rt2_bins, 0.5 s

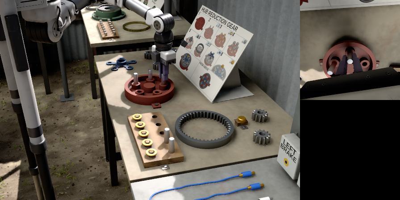R 656 -127 67, 1 -1 -100, 0 -100 1, 17. Base. Camera -37 -1267 726, 42 76 -50, 87 -49 -1

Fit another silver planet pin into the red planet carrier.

0 128 128 126 128 128 128 176 128 128 128
